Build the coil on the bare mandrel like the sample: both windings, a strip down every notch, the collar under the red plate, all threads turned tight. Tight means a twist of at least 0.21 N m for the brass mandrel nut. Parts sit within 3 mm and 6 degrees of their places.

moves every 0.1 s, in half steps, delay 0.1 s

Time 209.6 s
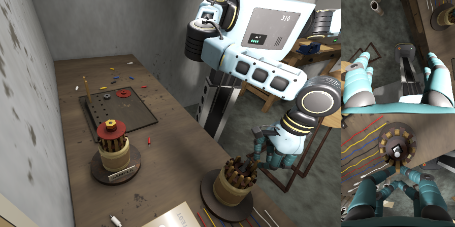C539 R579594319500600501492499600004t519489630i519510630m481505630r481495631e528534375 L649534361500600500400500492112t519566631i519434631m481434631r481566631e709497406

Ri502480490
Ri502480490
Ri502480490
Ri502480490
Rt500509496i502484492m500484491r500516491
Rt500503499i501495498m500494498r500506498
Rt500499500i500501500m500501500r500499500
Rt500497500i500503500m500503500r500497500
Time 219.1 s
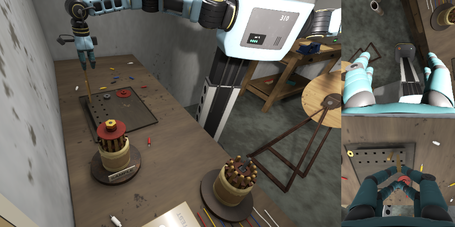C539 R420588427499600500447500585004t519492630i519512631m481505630r481495630e484521470 L649534361500600500400500492112t519566631i519434631m481434631r481566631e709497406

R626466442500484497500
R629470442500484497500e521484531
R630472441500484497500e514490520
R630474441500486497500e510496513
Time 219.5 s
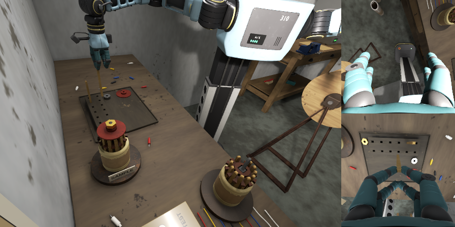C539 R439582418499600500441499581004t519492630i519512631m481505630r481495630e488516477 L649534361500600500400500492112t519566631i519434631m481434631r481566631e709497406

R630474441498488499500
R629474439498488499500
R629474439500488497500
R627474438500486497500
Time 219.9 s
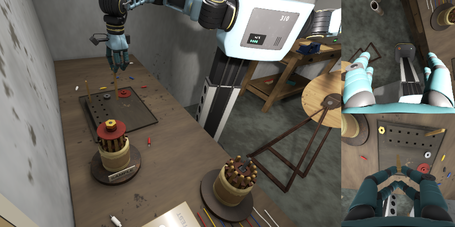C539 R460578408499600500435499576004t519492630i519512631m481505630r481495630e489515479 L649534361500600500400500492112t519566631i519434631m481434631r481566631e709497406

R627474435500486497500e478504465
R626474434500488497500e471508451
R625474431498488496500e466514439
R625474431500488497500
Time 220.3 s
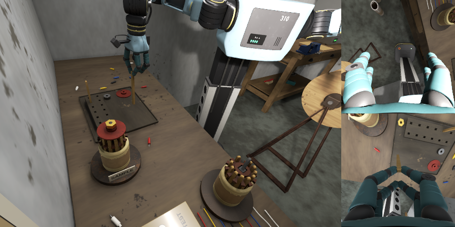C539 R480574397499600500430499571004t519492630i519512631m481505630r481495630e486515474 L649534361500600500400500492112t519566631i519434631m481434631r481566631e709498406

R624474430498488499500
R621474427498488499500
R619474426498488499500
R619474423500488497500
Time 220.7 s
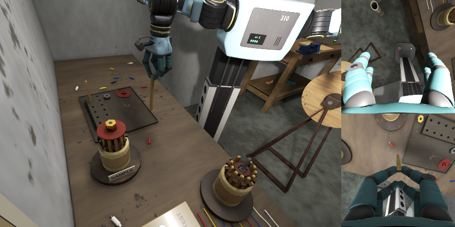C539 R500570386499600500425499566004t519492630i519512631m481505630r481495630e480517460 L649534361500600500400500492112t519566631i519434631m481434631r481566631e709497406

R618474422500488497500
R616474421500488497500
R615474419498486499500
R613474418498486499500
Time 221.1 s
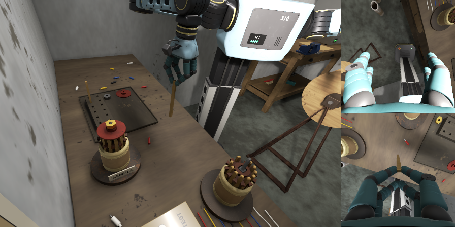C539 R518566373500600501421499561004t519492630i519512631m481505630r481495630e477521436 L649534361500600500400500492112t519566631i519434631m481434631r481566631e709497406

R614474416498488499500
R613474415498488499500e563520354
R612474417497488500500
R610474415497486500500e583494376
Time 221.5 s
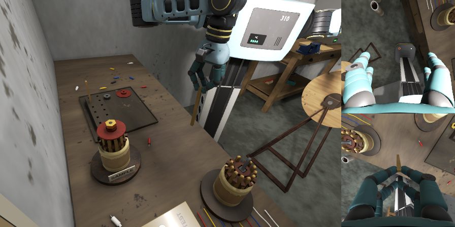C539 R537562359500600501417500555004t519492630i519512631m481505630r481495630e484527410 L649534361500600500400500492112t519566631i519434631m481434631r481566631e709497406

R610476415497484500500e588482389
R610478415498484499500e593464401 Le498500499
R609478414498484499500e599462413
R602484419497488500500e601454426
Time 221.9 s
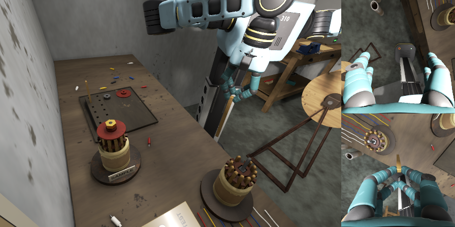C539 R555558344500600501412500548004t519492630i519512631m481505630r481495630e499525391 L649534361500600500400500492112t519566631i519434631m481434631r481566631e709497406

R592492427e592464442
R568506445
R539522467
R515528486
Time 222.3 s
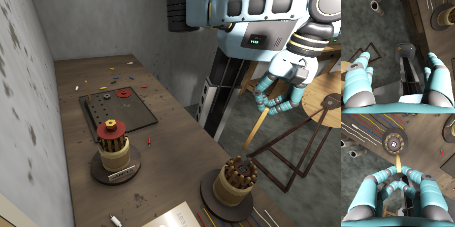C539 R570556332500600501410499543004t519492630i519512631m481505630r481495630e514519380 L650534361500600500400500492112t519566631i519434631m481434631r481566631e709497406

hold
hold
R497502503
Rt500513494i500477488
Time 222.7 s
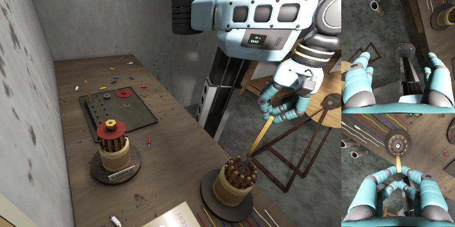C539 R572560330500600500410500543004t519492630i519512631m481505630r481495630e516520379 L649534361500600500400500492112t519566631i519434631m481434631r481566631e709497406

hold
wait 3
R496500505
hold
hold
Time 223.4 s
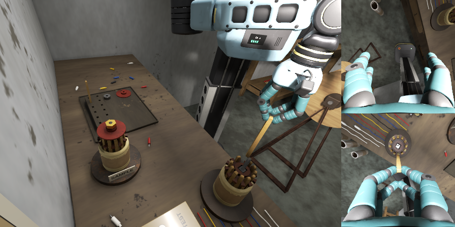C539 R572560330500600500410500543004t519492630i519512631m481505630r481495630e515520380 L649534361500600500400500492112t519566631i519434631m481434631r481566631e709497406

hold
R500498503
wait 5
R503508500502498501500
R504518498502498504500
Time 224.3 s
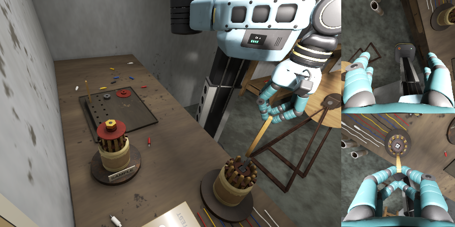C539 R572560330500600500410500543004t519492630i519512631m481505630r481495630e515520380 L649534361500600500400500492112t519566631i519434631m481434631r481566631e709497406

R504532498
R503540500
R500542503
R497542503
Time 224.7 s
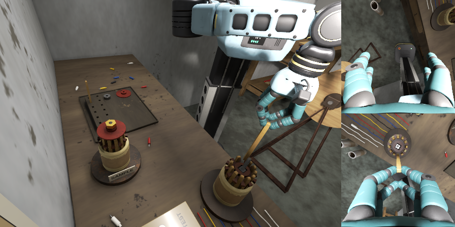C539 R573565329498600501410498543004t519492630i519512631m481505630r481495630e516522379 L650534361500600500400500492112t519566631i519434631m481434631r481566631e709497406

R497546503
R500552503
R500558503
R500562503
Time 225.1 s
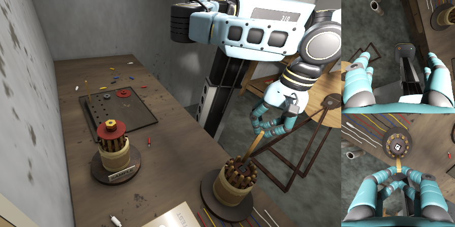C539 R572573329498600501410498543004t519492630i519512631m481505630r481495630e516525379 L649534361500600500400500492112t519566631i519434631m481434631r481566631e709497406

R500574503
R499584502
R500582503
R500570503
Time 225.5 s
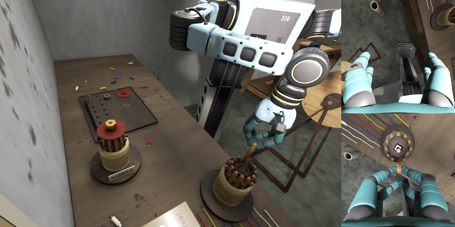C539 R572586329498600501410498543004t519492630i519512631m481505630r481495630e516530379 L649534361500600500400500492112t519566631i519434631m481434631r481566631e709497406

R500554503
R500544503
R500528503
hold
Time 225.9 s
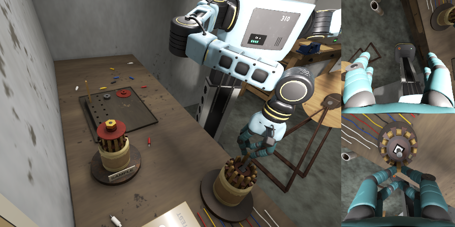C539 R573595329498600501410498543004t519492630i519512631m481505630r481495630e516534380 L649534361500600500400500492112t519566631i519434631m481434631r481566631e709497406

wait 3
Rt500507497i500488494m500490495r500510495
Rt500501500i500501500m500499500r500499500
Rt500498500i500502500m500502500r500498500
R497496503t500496500i500504500m500504500r500496500
R496480505t500493500i500505500m500508500r500492500
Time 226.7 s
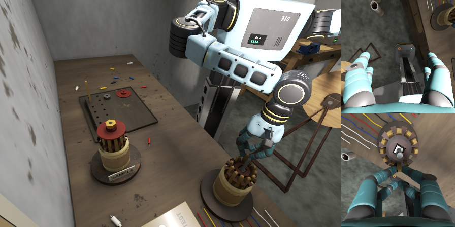C539 R573596329498600501410498543008t519491631i519514631m481507630r481493630e516535380 L649534361500600500400500492112t519566631i519434631m481434631r481566631e709497406

R487464510t500493500i500505500m500508500
R461462527t500496500i500501500r500494500
R428470546i500499500m500504500r500496500
R403482564500506500500m500503501r500498501
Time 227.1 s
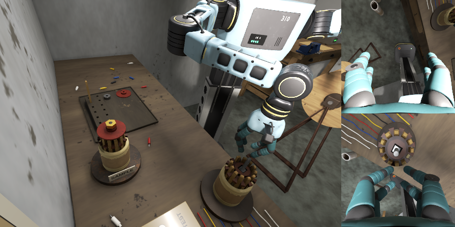C539 R570592330498600500410498543019t519483631i519519631m481514630r481486630e513533381 L650535361500600500400500492112t519566631i519434631m481434631r481566631e709497406

R386488571500512500500
R382494575501516498500
R379498576501518498500
R381500577501516498500
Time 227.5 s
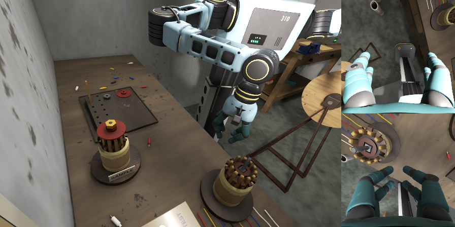C539 R554590341499600500412499547018t519483631i519517631m481517631r481483631e498531393 L649534361500600500400500492112t519566631i519434631m481434631r481566631e709497406

R381500577500516500500
R380500578502514501500
R380500578502514501500
R380500578503512500500
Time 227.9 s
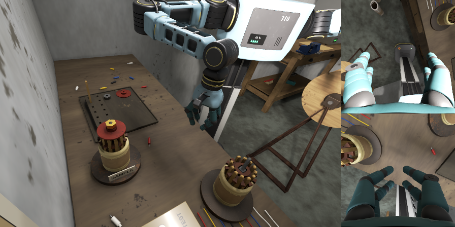C539 R534590352500600499416500555018t519483631i519517631m481517631r481483631e484529411 L649534361500600500400500492112t519566631i519434631m481434631r481566631e709497406

R381502577501512498500
R381502577500512500500
R381500577500512500500e486478620
R381500577502514501500e497482614
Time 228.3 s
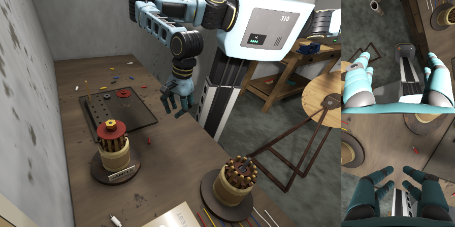C539 R514590364500600499420501560018t519483631i519517631m481517631r481483631e478525432 L649534361500600500400500492112t519566631i519434631m481434631r481566631e709497406

R382500575502514501500
R382502575502512501500
R382500575500512500500
R384500577500512500500
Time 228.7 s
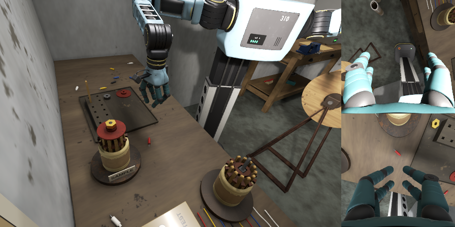C539 R494590376500600500425501566018t519483631i519517631m481517631r481483631e478522450 L649534361500600500400500492112t519566631i519434631m481434631r481566631e709497406

R384500577502512501500e519490569
R382500575502512501500e520492562
R382500575502512501500e518498550
R382500575500514503500
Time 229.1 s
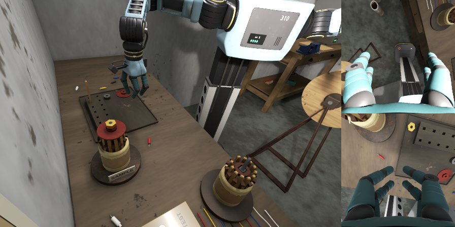C539 R475591388501600500429501571018t519483631i519517631m481517631r481483631e481519463 L649534361500600500400500492112t519566631i519434631m481434631r481566631e709497406

R384500577500514503500
R384500577500514503500
R384500577502514501500e505506512
R382500575502514501500
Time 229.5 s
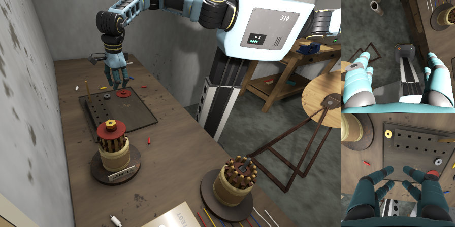C539 R455591400501600500435501576018t519483631i519517631m481517631r481483631e484519470 L649534361500600500400500492112t519566631i519434631m481434631r481566631e709497406

R382502575500516503500
R382504575500514503500
R386506574500514503500
R400514564
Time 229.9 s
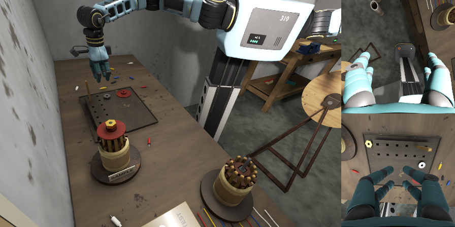C539 R436592412501600500442501581018t519483631i519517631m481517631r481483631e484520470 L649534361500600500400500492112t519566631i519434631m481434631r481566631e709497406

R419522551
R448532532
R474534517e492520482
R492526506
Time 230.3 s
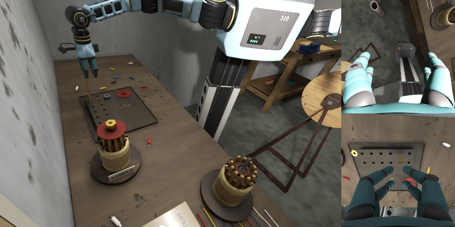C539 R421595421501600500445501584018t519483631i519517631m481517631r481483631e481522465 L649534361500600500400500492112t519566631i519434631m481434631r481566631e709497406

hold
hold
hold
hold
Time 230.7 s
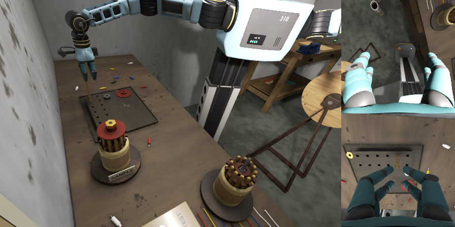C539 R420599422500600500445500584018t519483631i519517631m481517631r481483631e481524464 L649534361500600500400500492112t519566631i519434631m481434631r481566631e709498406

hold
hold
R504498501
R506498500
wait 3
